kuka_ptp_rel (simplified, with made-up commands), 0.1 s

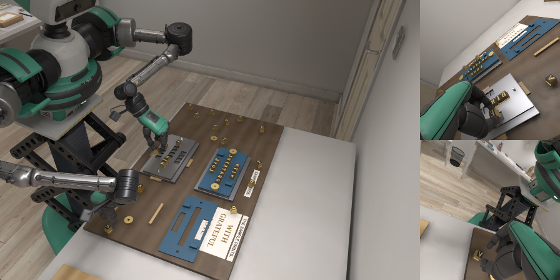R joints 96 65 -98 89 115 -106 -135, 410 -345 64, 0 0 -100, -94 33 0, 11, tips 15 28 124, 15 65 126, 6 43 74, -10 41 66, -22 39 59. L joints 99 21 -101 123 48 -91 107, 401 -34 72, 0 0 -100, -100 -3 0, 3, tips 15 -34 124, 16 -59 125, 6 -45 62, -10 -42 56, -22 -42 51. Torso joints 215. Base. Camera 859 -797 832, -26 73 -63, 93 36 3

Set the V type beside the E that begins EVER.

R: PTP_REL {A1 -0.21, A2 0.03, A3 -0.06, A4 -0.01, A5 -0.22, A6 0.12, A7 -0.38}
R: GRIP(10.7)
L: PTP_REL {A1 -0.20, A2 -0.03, A3 -0.18, A4 -0.10, A5 -0.26, A6 0.03, A7 0.19}
L: GRIP(0.0)
